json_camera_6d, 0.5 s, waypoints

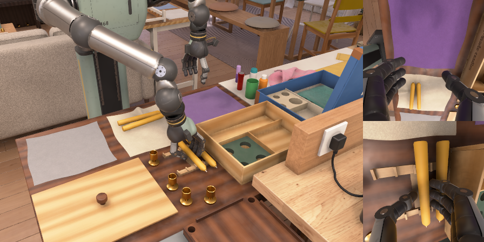R 26 103 1073, 27 71 65, 82 -52 23, 22, tips 0 -21 145, 23 20 146, 0 19 147, -23 20 146. L 60 -179 1270, -1 84 55, 50 48 -72, 70, tips 0 45 145, 23 -42 147, 0 -42 147, -23 -42 147. Base. Camera 1505, 0 -84 -55
{"right": {"position": [0.026, 0.103, 1.073], "rotation": [-0.501, -0.470, 0.726, 0.822, -0.520, 0.230], "gripper": 0.022, "thumb": [0.000, -0.021, 0.145], "index": [0.023, 0.020, 0.146], "middle": [0.000, 0.019, 0.147], "ring": [-0.023, 0.020, 0.146]}, "left": {"position": [0.060, -0.179, 1.270], "rotation": [0.863, -0.271, 0.426, 0.505, 0.476, -0.721], "gripper": 0.070, "thumb": [0.000, 0.045, 0.145], "index": [0.023, -0.042, 0.147], "middle": [0.000, -0.042, 0.147], "ring": [-0.023, -0.042, 0.147]}, "base": [0.000, 0.000, 0.000]}

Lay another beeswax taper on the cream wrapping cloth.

{"right": {"position": [0.026, 0.103, 1.073], "rotation": [-0.501, -0.471, 0.726, 0.822, -0.520, 0.231], "gripper": 0.005, "thumb": [0.000, -0.010, 0.142], "index": [0.023, 0.014, 0.145], "middle": [0.000, 0.014, 0.146], "ring": [-0.023, 0.014, 0.145]}, "left": {"position": [0.059, -0.179, 1.270], "rotation": [0.865, -0.270, 0.422, 0.501, 0.477, -0.722], "gripper": 0.070, "thumb": [0.000, 0.045, 0.145], "index": [0.023, -0.043, 0.147], "middle": [0.000, -0.043, 0.147], "ring": [-0.023, -0.043, 0.147]}, "base": [0.000, 0.000, -0.001]}
